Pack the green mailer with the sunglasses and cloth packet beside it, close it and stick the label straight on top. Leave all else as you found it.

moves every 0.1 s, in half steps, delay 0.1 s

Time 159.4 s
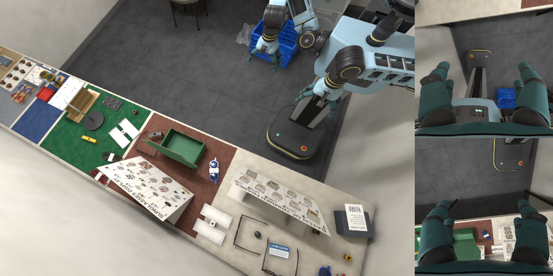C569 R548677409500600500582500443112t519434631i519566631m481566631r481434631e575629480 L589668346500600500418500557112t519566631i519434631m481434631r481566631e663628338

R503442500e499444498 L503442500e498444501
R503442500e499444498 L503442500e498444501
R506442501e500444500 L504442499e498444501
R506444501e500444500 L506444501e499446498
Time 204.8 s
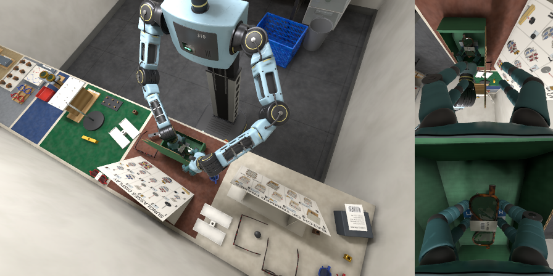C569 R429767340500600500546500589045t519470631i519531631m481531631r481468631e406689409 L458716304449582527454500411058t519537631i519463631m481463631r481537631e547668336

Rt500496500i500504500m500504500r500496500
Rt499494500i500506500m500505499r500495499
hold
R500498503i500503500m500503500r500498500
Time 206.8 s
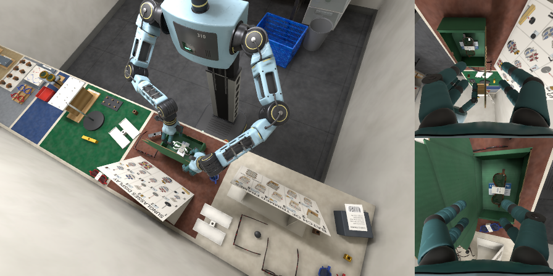C569 R434722336486596474544529585058t518463631i519537631m481537631r481463631e394681409 L458716304449582527454500411058t519537631i519463631m481463631r481537631e547668336

hold
R498492501498500501500t500505500i500495500m500495500r500505500
R498462497491500504500
R496426491483500508500t500505500i500495500m500495500r500505500
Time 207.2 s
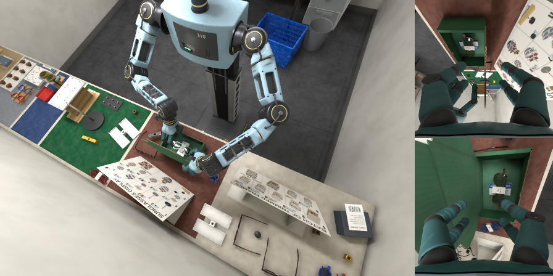C569 R434720336485595473544531584052t518466631i519534631m481534631r481466631e393681409 L458716304449582527454500411058t519537631i519463631m481463631r481537631e547668336

R495400486478500511500t500505500i500495500m500495500r500505500
R491390482475500514500t500505500i500495500m500495500r500505500
R485402469474500515500t500505500i500495500m500495500r500505500
R477420455472500513500t500505500i500495500m500495500r500506500
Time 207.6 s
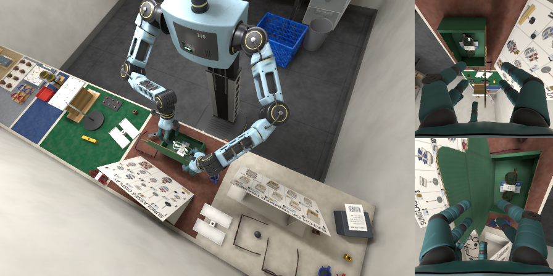C569 R432704332479590461541544579041t518472631i519529631m481529631r481471631e392675406 L458716304449582527454500411058t519537631i519463631m481463631r481537631e547668336

R470450443477500512500t500506500i500495500m500495500r500506500
R467478439480500510500t500506500i500495500m500495500r500506500
R474508455486500508500t500506500i500495500m500495500r500506500
R485532476t500506500i500495500m500495500r500506500
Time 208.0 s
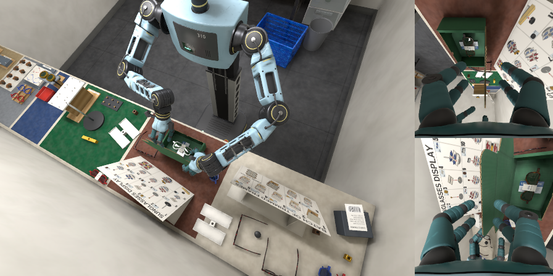C569 R427698322474583451538556574028t518479631i519523631m481523631r481478631e391672404 L458716304449582527454500411058t519537631i519463631m481463631r481537631e547668336

R494546495t500506500i500495500m500495500r500506500
R500550503497500500500t500506500i500495500m500495500r500506500
R501538504t500506500i500495500m500495500r500506500
Rt500506500i500495500m500495500r500506500
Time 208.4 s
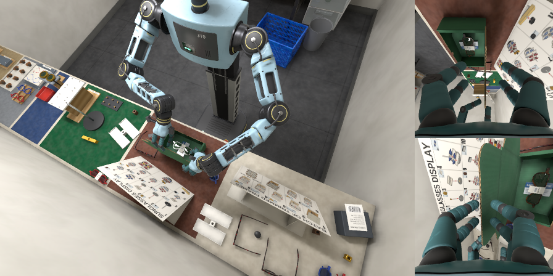C569 R427705321473582449538557573015t518486631i519518631m481518631r481485631e391674405 L458716304449582527454500411058t519537631i519463631m481463631r481537631e547668336

Rt500506500i500495500m500495500r500506500
Rt500506500i500495500m500495500r500506500
Rt500506500i500495500m500495500r500506500
Rt500503500i500495500m500495500r500506500
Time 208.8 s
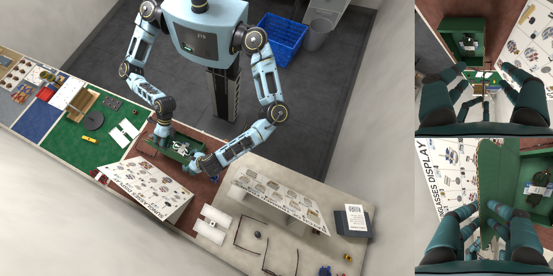C569 R427707321473582449538557573004t518492632i519512631m481513631r481491631e391675406 L458716304449582527454500411058t519537631i519463631m481463631r481537631e547668336

Rt500503498i500499499m500498499r500502499
R499500506498500501500t500507496i500492496m500491496r500508496
R506504518488500507500t500512494i500485493m500484492r500515492
R514508532475500514500t500513493i500481491m500480490r500518490
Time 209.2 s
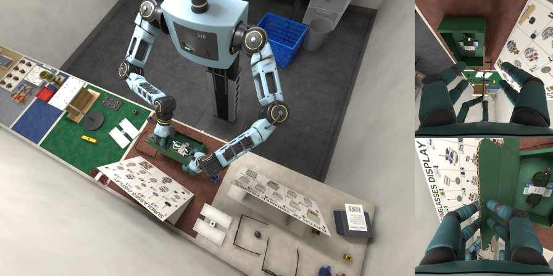C569 R427707322472581448537559572001t518494631i519511630m481511631r481494631e391675406 L458716304449582527454500411058t519537631i519463631m481463631r481537631e547668336

R519514543464500519500
R521522544460500520500
R519532543460500520500m500483492
R517542537460500520500i500484492
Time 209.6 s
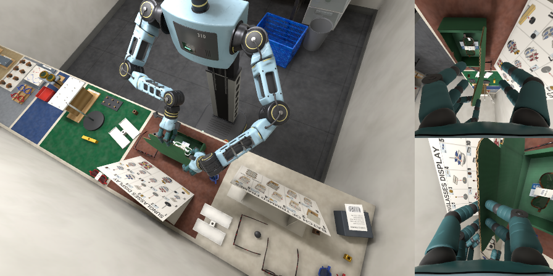C569 R430709328464565433530576558000t518494631i519509629m481509630r481494631e389679411 L459716304449582527454500411058t519537631i519463631m481463631r481537631e547668336

R514552529460500520500i500486493m500485493
R510558523460500520500
R505564514460500520500
R503564508460500520500
